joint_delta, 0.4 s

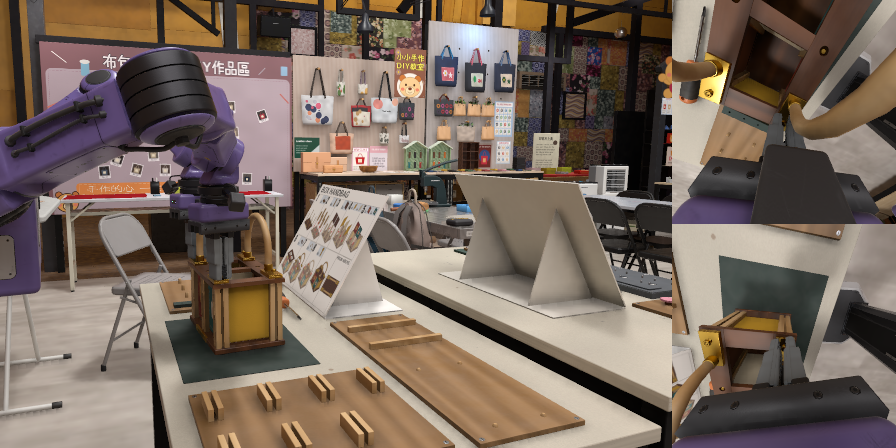R joints 121 44 65 121 -45 -92 -6, 409 -130 144, 0 0 -100, -97 -24 0, 8. L joints 133 25 53 114 -36 -75 13, 417 70 145, -1 -1 -100, -97 -24 1, 8. Torso joints 685. Base. Camera 143 -1082 363, 46 88 -14, 89 -46 0

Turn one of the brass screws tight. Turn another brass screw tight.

R590458404498523586979497 L395559604500441397049497 T501
